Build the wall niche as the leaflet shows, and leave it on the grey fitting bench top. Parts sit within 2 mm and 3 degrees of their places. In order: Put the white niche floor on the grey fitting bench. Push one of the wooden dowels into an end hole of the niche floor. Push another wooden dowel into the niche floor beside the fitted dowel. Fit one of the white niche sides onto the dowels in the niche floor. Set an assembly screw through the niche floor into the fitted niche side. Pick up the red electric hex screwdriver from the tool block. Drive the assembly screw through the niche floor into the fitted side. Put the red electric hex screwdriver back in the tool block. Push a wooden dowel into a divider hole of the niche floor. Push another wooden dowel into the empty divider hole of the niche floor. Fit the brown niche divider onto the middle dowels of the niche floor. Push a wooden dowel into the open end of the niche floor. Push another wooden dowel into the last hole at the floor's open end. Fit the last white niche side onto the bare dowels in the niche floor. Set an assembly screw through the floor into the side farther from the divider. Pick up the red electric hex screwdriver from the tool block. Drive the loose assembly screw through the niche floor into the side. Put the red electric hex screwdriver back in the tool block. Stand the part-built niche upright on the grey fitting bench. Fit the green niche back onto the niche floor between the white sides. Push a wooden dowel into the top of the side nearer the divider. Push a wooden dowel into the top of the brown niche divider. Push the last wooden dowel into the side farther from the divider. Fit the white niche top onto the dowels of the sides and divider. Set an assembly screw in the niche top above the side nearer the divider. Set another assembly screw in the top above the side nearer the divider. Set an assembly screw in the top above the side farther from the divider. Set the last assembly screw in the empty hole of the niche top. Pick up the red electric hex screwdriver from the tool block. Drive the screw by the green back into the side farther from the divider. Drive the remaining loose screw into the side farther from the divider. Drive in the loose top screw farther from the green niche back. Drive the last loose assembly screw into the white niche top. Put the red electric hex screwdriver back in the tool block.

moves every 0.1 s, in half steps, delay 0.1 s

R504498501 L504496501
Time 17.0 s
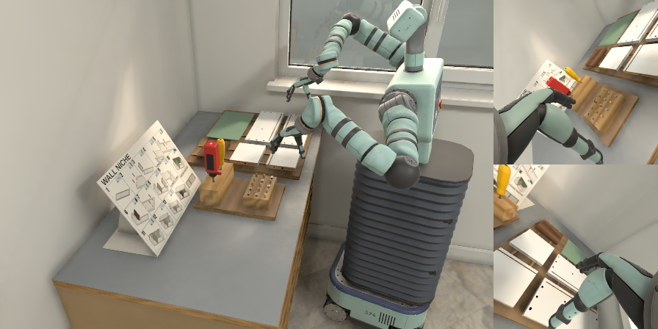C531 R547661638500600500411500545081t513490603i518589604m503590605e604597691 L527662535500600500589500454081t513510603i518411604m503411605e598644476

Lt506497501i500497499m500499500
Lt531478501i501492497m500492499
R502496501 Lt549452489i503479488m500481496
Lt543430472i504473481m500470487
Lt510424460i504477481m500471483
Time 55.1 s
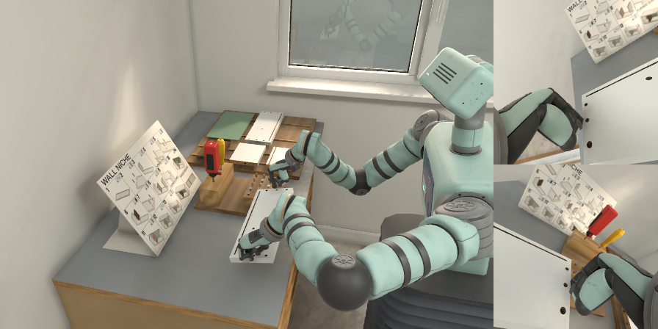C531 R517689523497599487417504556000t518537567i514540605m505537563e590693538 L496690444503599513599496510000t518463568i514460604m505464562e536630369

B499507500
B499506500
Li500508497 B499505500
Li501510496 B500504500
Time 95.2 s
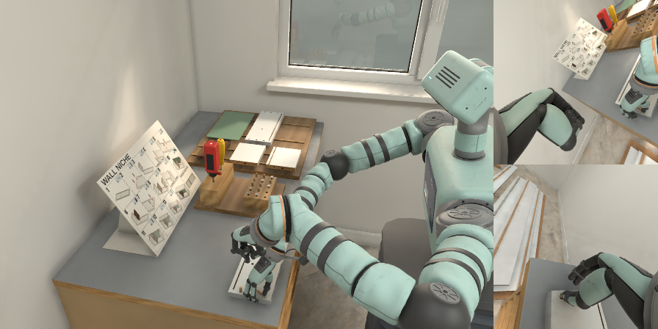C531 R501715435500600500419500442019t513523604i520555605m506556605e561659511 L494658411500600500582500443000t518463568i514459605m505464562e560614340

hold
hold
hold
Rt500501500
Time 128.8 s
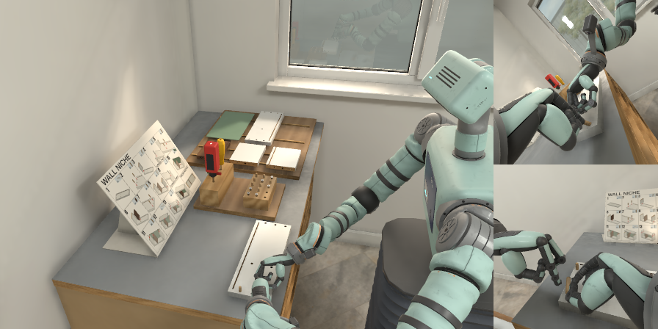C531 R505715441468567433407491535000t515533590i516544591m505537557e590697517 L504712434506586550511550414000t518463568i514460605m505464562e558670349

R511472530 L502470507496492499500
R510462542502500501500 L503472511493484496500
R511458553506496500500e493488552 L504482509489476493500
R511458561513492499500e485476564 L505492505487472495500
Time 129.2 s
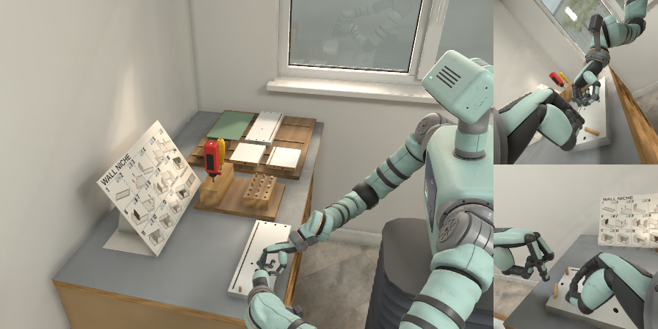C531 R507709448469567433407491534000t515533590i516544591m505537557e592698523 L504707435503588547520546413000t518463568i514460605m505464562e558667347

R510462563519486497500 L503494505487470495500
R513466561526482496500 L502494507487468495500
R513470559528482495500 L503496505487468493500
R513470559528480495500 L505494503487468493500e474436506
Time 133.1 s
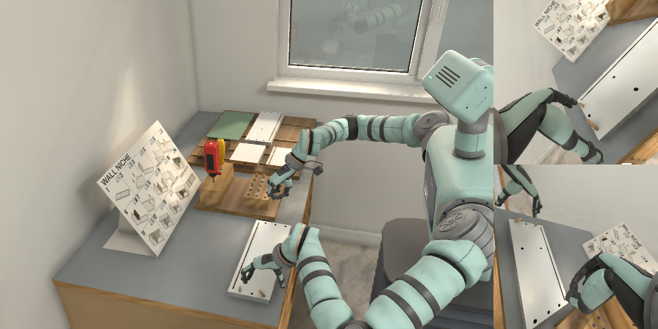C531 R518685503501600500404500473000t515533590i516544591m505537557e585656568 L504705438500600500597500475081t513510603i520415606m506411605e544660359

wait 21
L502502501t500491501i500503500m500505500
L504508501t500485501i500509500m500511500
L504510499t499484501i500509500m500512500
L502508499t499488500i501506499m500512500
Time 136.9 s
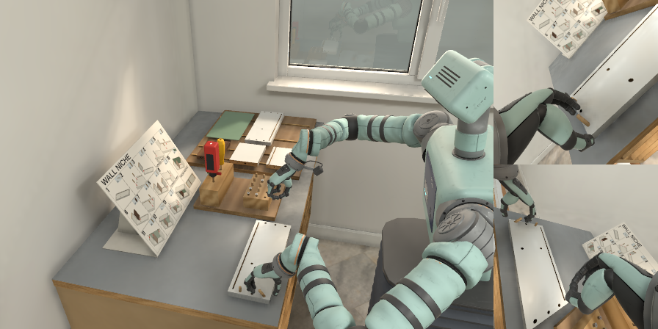C531 R518685503501600500404500473000t515533590i516544591m505537557e585656568 L505713438500600500597500475047t513490604i520430605m505431605e546664359

Lt500495500i500505500m500505500
Lt500496500i500505500m500505500
Lt500496500i500505500m500505500
Li500505500m500505500
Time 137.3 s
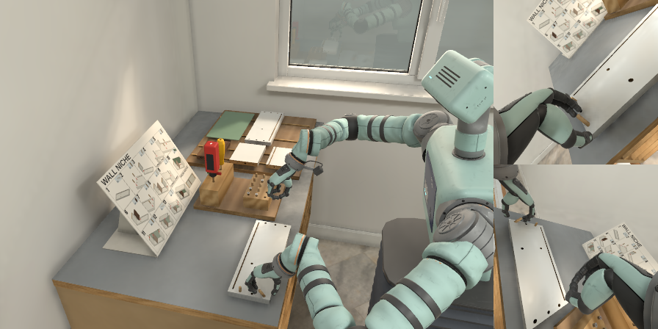C531 R518685503501600500404500473000t515533590i516544591m505537557e585656568 L505713438500600500597500475036t513485604i520436605m505437605e546664359

Lt500496500i500505500m500505500
Li500505500m500505500
Lt500496500i500505500m500505500
Lt500496500i500505500m500505500
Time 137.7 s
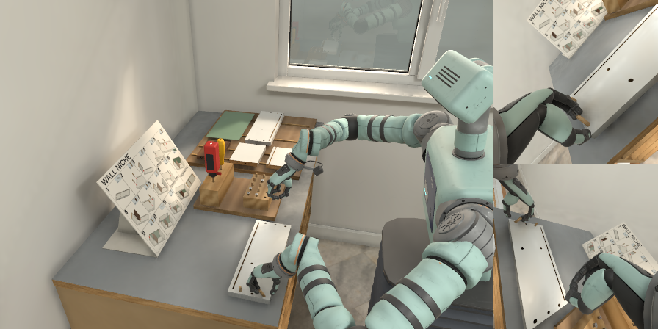C531 R518685503501600500404500473000t515533590i516544591m505537557e585656568 L505713438500600500597500475026t513481604i520442605m505443605e546664359

Lt500496500i500505500m500505500
Lt500496500i500505500m500505500
Lt500496500i500506500m500505500
Lt500496500m500504500
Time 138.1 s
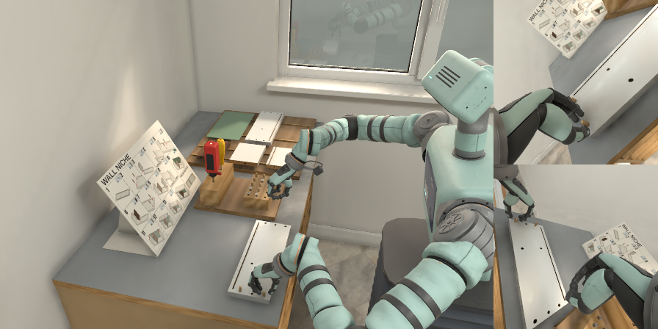C531 R518685503501600500404500473000t515533590i516544591m505537557e585656568 L505713438500600500597500475016t513477604i520448606m505449605e546664359

Lt500496500
Lt500496500
Lt500496500
Lt500499500i500501500m500501500
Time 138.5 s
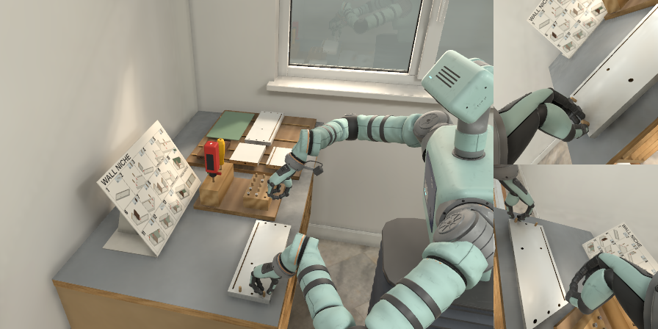C531 R518685503501600500404500473000t515533590i516544591m505537557e585656568 L505713438500600500597500475007t513472604i520453606m505453605e546664359

Lt500495499i500503499m500503499
Lt500499500i500501500m500501500
Lt499498500i500499500m500499500
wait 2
Lt500506500i500494500m500494500
Lt500509500i500492500m500491500
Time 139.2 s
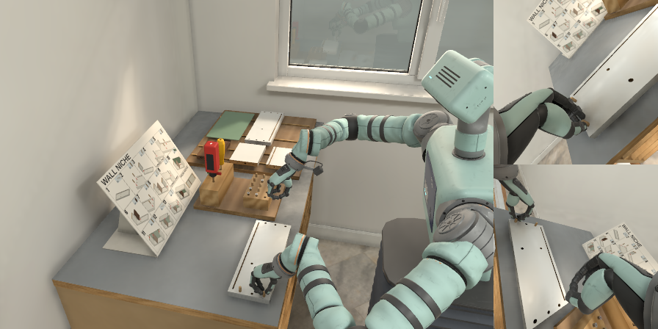C531 R518685503501600500404500473000t515533590i516544591m505537557e585656568 L505713438500600500597500475003t513468604i520453605m505453605e546664359

hold
hold
Li500498500
hold
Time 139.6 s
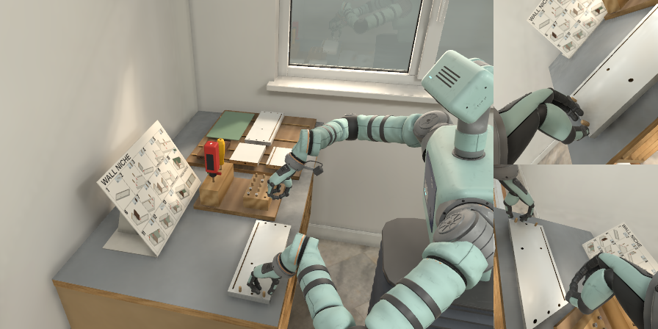C531 R518685503501600500404500473000t515533590i516544591m505537557e585656568 L505713438500600500597500475019t512477604i520446605m505445605e546664359

L502494501
L502486501
L502482501
L502484501
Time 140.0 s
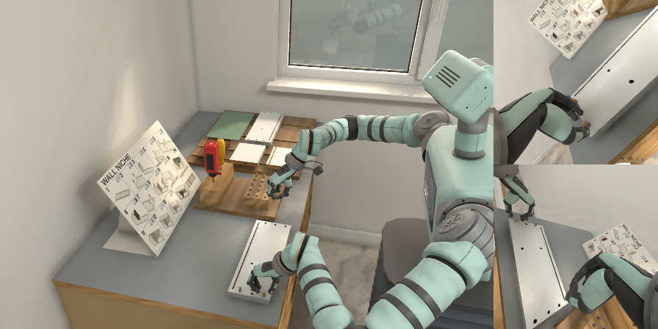C531 R518685503501600500404500473000t515533590i516544591m505537557e585656568 L505712438500600500597500475020t513477604i520445605m505444605e546664359

L498486501
L487488503e490488508
L482492506
L484496506
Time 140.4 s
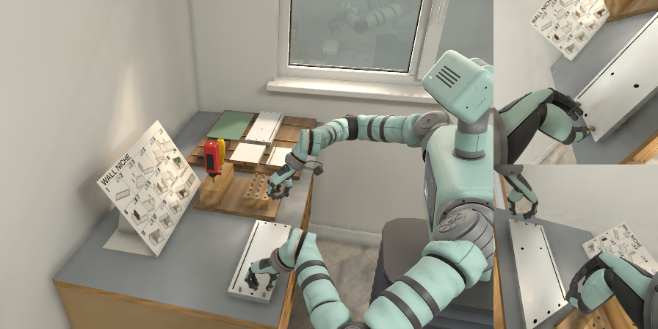C531 R518685503501600500404500473000t515533590i516544591m505537557e585656568 L502709439500600500597500475020t513477604i520445605m505444605e544662360

L491502504
L498506501
L502508499
L502510499
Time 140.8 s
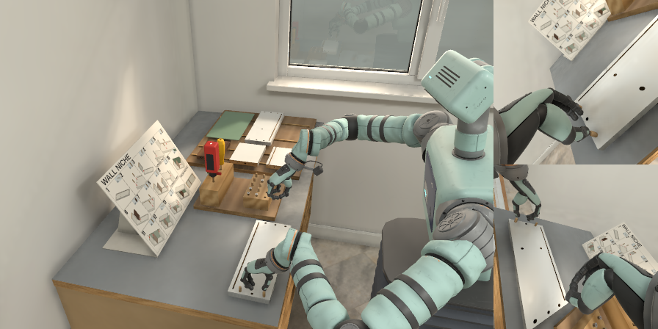C531 R518685503501600500404500473000t515533590i516544591m505537557e585656568 L500711439500600500597500475020t513477604i520445605m505444605e544662361

L502510501
L502510501
L502512501
L502516501
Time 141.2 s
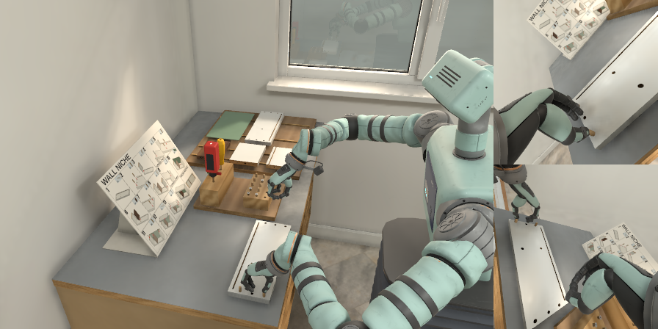C531 R518685503500600500404500473000t515533590i516544591m505537557e585656568 L501713439500600500597500475020t512477604i520445605m505444605e544663361

L501518498t502500501
hold
hold
L499498498t503501501
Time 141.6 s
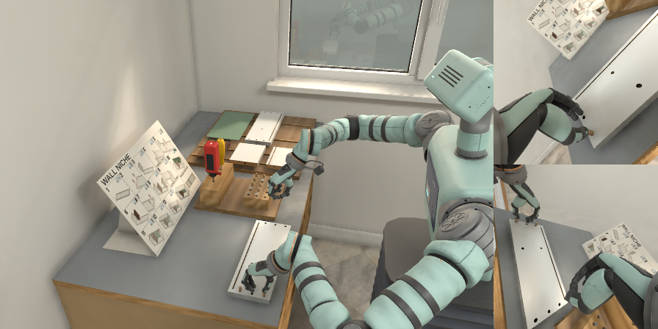C531 R518685503500600500404500473000t515533590i516544591m505537557e585656568 L501713440500600500597500475019t511476604i520445605m505444605e544664361

L499478498
L500466500t503501501
L504464499t501500500
L506476500t499500500
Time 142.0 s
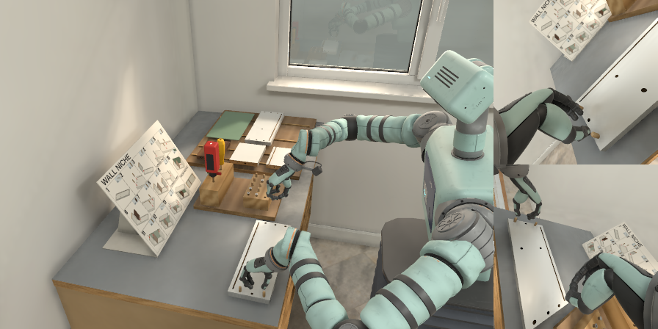C531 R517686503501600500404501473000t515533590i516544591m505537557e584656568 L500709439500600500597500475020t514477605i520445605m505444605e543662361

hold
hold
hold
hold
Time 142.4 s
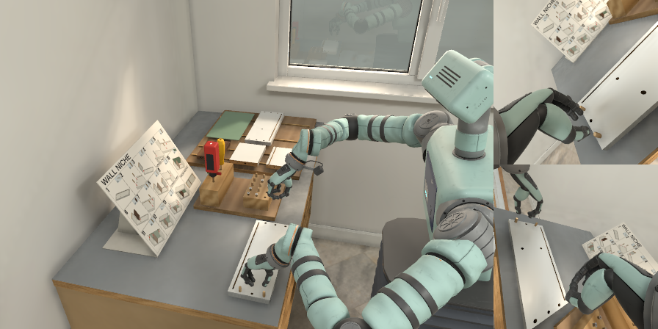C531 R518685503501600500404500473000t515533590i516544591m505537557e585656568 L501707439500600500597500475020t513477605i520445605m505444605e543660361

hold
Rt500501501i500500501m500500501
Rt500494507i498509509m500497508
Rt499479514i498525514m498509532
Rt497464513i501537512m498532545
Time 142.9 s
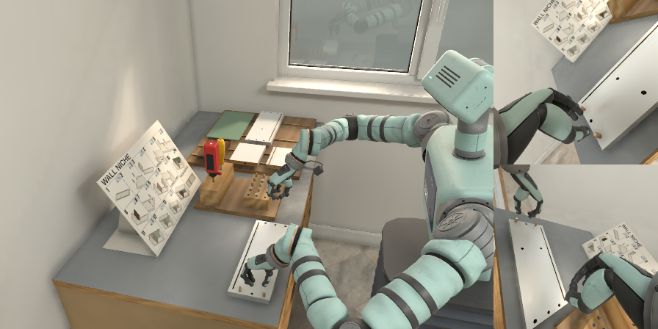C531 R518685503501600500404500473000t515533592i515546594m506536559e585656568 L501707439500600500597500475020t513477605i520445605m505444605e543660361

Rt498466507i505534504m499550538
Rt500475500i504519499
Rt500487498i504509498m502523503
Ri502505499m502512500
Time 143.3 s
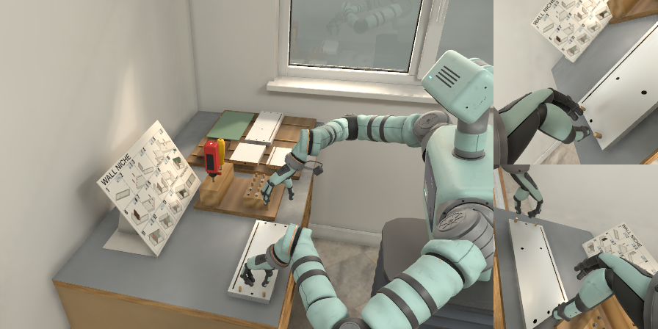C531 R518685503501600500404500473073t513496605i518585606m504577606e585656568 L500707439500600500597500475020t513477605i520445605m505444605e543660361

Rm501507499
hold
hold
hold
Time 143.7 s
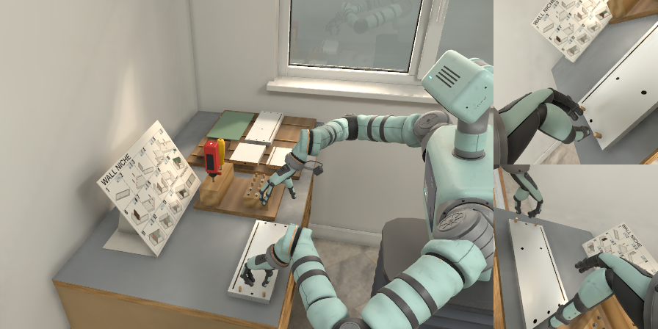C531 R518685503501600500404500473081t513490603i519588605m505589605e585656568 L500707439500600500597500475020t513477605i520445605m505444605e543660361

L505498503499506498500
L511502513498514493500
L519506522498522491500e501516513
L523510529499530489500e505528514
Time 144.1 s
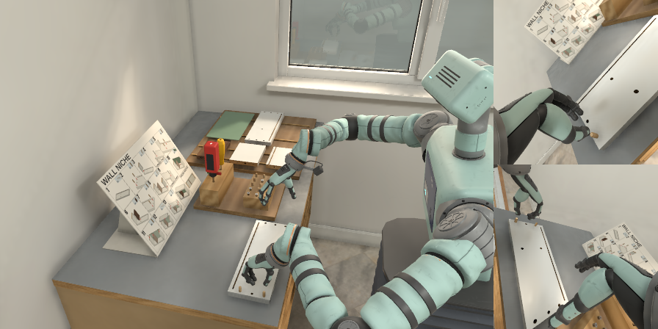C531 R518685503501600500404500473081t513490603i519588605m505589605e585656568 L502707441503600499595497468020t513477605i520445605m505444605e543660361

L527510538501540488500e504532518
L531510545505548489500e507536520
L536506551511556490500e509538521
L537502555516560494500e512542524
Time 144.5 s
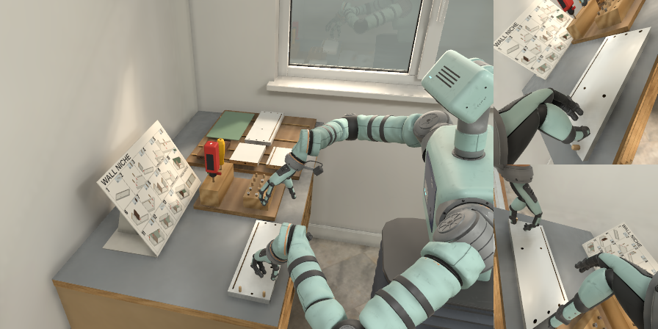C531 R518685503501600500404500473081t513490603i519588605m505589605e585656568 L508710450511599499579490439020t513477605i520445605m505444605e544667365

L534496559523562500500e516546527
L529488561530564506500e519548530
L522482559538560512500e521550530
L514474557544552520500e525550529
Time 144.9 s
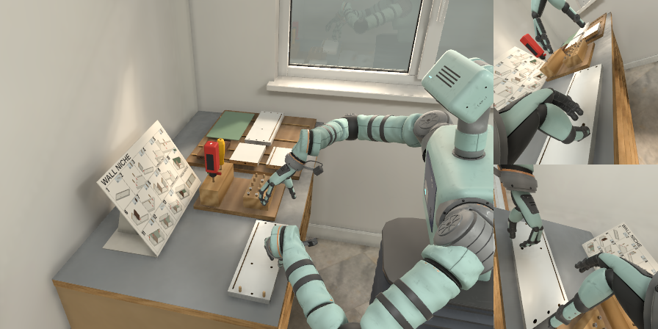C531 R518685503501600500404500473081t513490603i519588605m505589605e585656568 L515709464512598512541506409020t513477605i520445605m505444605e547677370

L505470553547544527500e529548532
L496466547549536534500e531546533
L488466538550524538500e531542531
L478468529548512539500e532540529
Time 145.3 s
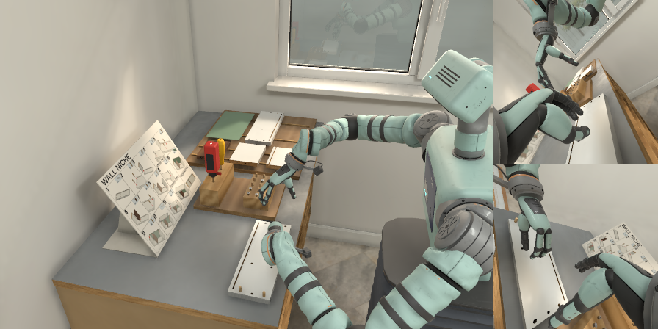C531 R518685503501600500404500473081t513490603i519588605m505589605e585656568 L514702477500589545506545411020t513477605i520445605m505444605e553687377

L472470520544504538500e532536529
L468474510538496535500e530532527
L466478503531490533500e527526524
L469484498525486529500e524522521
